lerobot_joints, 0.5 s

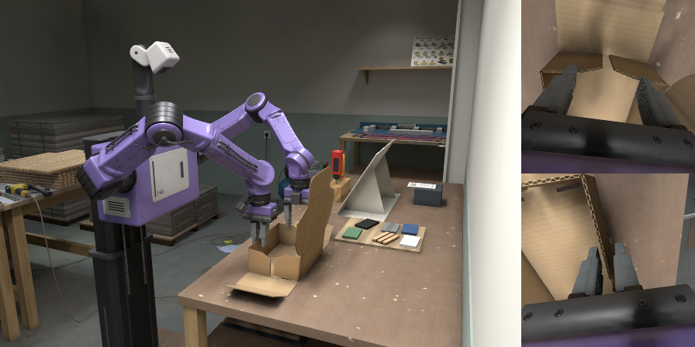R joints 128 5 48 98 113 65 140, 446 1 67, 0 0 -100, -100 3 0, 20. L joints 129 23 39 95 108 70 114, 527 144 88, 3 0 -100, 100 -4 3, 78. Torso joints 733. Base. Camera 971 -1110 574, -41 88 -23, 91 42 -1
{"right_j1.pos": 127.6, "right_j2.pos": 4.8, "right_j3.pos": 48.2, "right_j4.pos": 98.3, "right_j5.pos": 112.7, "right_j6.pos": 64.8, "right_j7.pos": 139.6, "right_grip.pos": 21, "left_j1.pos": 129.1, "left_j2.pos": 22.6, "left_j3.pos": 39.3, "left_j4.pos": 94.9, "left_j5.pos": 108.1, "left_j6.pos": 69.8, "left_j7.pos": 114.4, "left_grip.pos": 83, "t1.pos": 732.7, "forward.pos": 0.0, "left.pos": 0.0, "turn_left.pos": 0.0}

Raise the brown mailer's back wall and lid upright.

{"right_j1.pos": 128.5, "right_j2.pos": 5.5, "right_j3.pos": 49.0, "right_j4.pos": 97.2, "right_j5.pos": 113.5, "right_j6.pos": 67.2, "right_j7.pos": 137.7, "right_grip.pos": 21, "left_j1.pos": 126.9, "left_j2.pos": 22.1, "left_j3.pos": 39.3, "left_j4.pos": 92.8, "left_j5.pos": 108.7, "left_j6.pos": 70.1, "left_j7.pos": 112.8, "left_grip.pos": 83, "t1.pos": 732.1, "forward.pos": 0.1, "left.pos": 0.0, "turn_left.pos": 0.0}
